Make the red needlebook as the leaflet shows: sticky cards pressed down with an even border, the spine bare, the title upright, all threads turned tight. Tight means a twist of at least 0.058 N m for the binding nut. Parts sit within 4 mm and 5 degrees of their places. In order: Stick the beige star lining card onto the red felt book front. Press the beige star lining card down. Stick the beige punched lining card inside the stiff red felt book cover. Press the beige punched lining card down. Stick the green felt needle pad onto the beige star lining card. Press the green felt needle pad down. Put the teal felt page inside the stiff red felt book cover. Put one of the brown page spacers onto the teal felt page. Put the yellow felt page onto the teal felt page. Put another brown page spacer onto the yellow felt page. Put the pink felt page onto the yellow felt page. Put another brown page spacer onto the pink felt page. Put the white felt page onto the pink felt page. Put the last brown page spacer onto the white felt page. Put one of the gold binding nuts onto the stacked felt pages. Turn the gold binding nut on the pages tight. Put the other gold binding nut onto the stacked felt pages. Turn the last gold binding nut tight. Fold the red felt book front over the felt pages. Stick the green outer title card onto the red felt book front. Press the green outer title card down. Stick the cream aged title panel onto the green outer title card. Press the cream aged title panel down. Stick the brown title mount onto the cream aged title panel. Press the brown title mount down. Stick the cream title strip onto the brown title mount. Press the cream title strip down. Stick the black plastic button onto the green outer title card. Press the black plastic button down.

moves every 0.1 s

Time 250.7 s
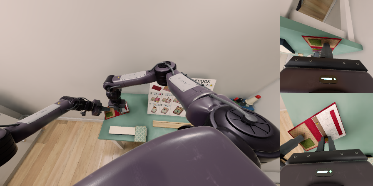C552 R464662340500600500598500482012e532566335 L442665343564574521468500595000e399570262 E471552

R500499499500557500500e501510497
R500499499500556500500e499505498
R499499499500556500500e497500499
R499499499499557501500e498500500
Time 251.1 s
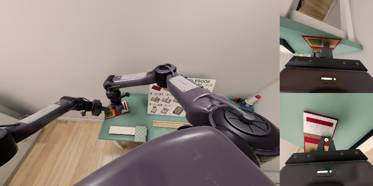C552 R464662340500600500550500413012e533569335 L442665343564574522468500595000e399570262 E471552

R499499500499557501500e498499500
R499499500500557500500e497501499
R499499500500557500500e497501499
R499499500500556500500e498498500
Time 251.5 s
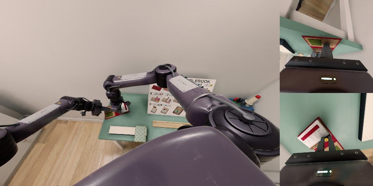C552 R464662340500600500465500406012e533569335 L442665344564574522468500595000e399570262 E471552

R499499500500556501500e498499500
R499499500500557501500e499500500
R500499500500557501500e499503499
R500499500500553500500
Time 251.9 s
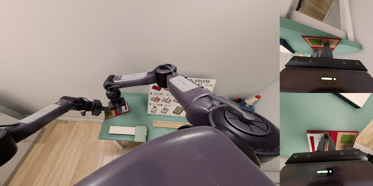C552 R464662340500600500406500466012e533569335 L442665344564574522468500595000e399570262 E471552

R500499500500533500500
hold
hold
R500499500500500501500
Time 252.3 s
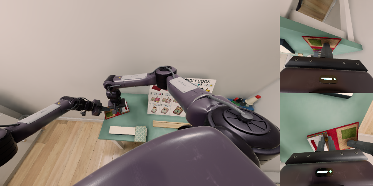C552 R464662340500600500401500484012e534571334 L442665344564574522468500595000e399570262 E471552

hold
R500499500500500500510
R500499500500500500509
hold
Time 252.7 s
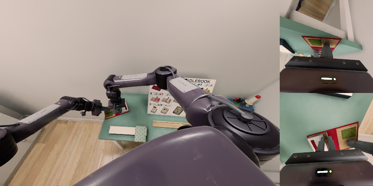C552 R464662340500600500401500484012e534571334 L442665344564574522468500595000e399570262 E471552

hold
hold
hold
R502499499500496500500
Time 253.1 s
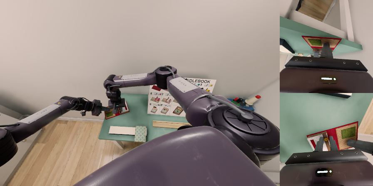C552 R464662340499600500401499483021e534571334 L442665344564574522468500595000e399570262 E471552

R502500499500476500500
R501500499501454500500e494489502
R500499499501445500500
R500499499500443500500e493485502
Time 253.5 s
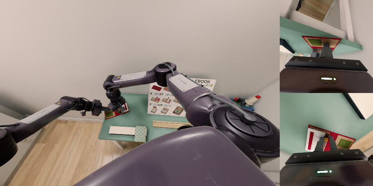C552 R464662340500600500434500425021e533567335 L442665344564574522468500595000e399570262 E471552

R501499498500443500500
R501499499500444501500
R501500500500444500500e493487500
R501500500501443500500
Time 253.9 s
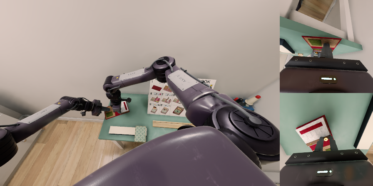C552 R464662340500600500516500401021e531561336 L442665343564574522468500595000e399570262 E471552

R500499499501443501500e491484500
R501499498500443500500
R501499499500443500500
R500499500501444501500e490486499
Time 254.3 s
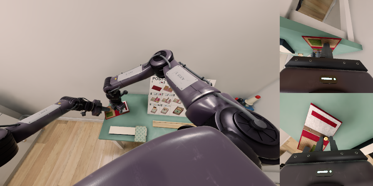C552 R464662340500600500586500449021e527554336 L442665344564574522468500595000e399570262 E471552

R500499500501444501500
R501499499500444500500e488485497
R501499499500443500500
R501500499501443500500e492491498
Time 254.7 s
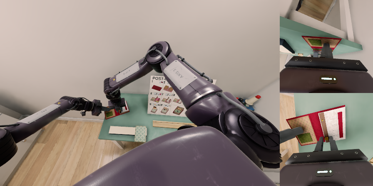C552 R464662340500600500594500534021e523546335 L442665344564574522468500595000e399570262 E471552

R501500499501443500500e497500500
R501499499500444500500e500504501
R501499500500444501500e500504499
R501500500500443501500e498500499
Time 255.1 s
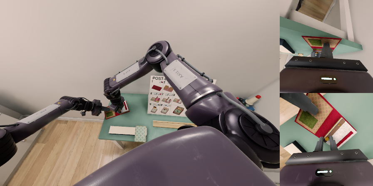C552 R464662340499600500545500589021e523546335 L442665344564574522468500595000e399570262 E471552

R501500499500443500500e497499500
R500499499500444500500e498503500
R501499499501443500500e500505500
R501499500501443501500e499502499
